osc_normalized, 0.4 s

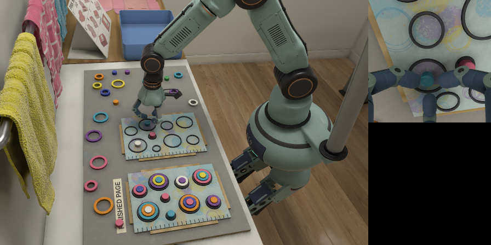R 431 -108 56, 1 1 -100, 72 70 1, 25, tips 0 -21 132, 18 10 132, -18 10 132. Base. Camera 638 716 839, -28 -68 -68, -95 30 9

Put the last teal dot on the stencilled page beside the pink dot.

[-0.077, -0.568, 0.004, -0.011, 0.007, 0.211, 0.65, 0.000, 0.000, 0.006, 0.000, 0.000, 0.000, 0.000, 0.000, 0.000, 0.000, 0.000, 0.000]
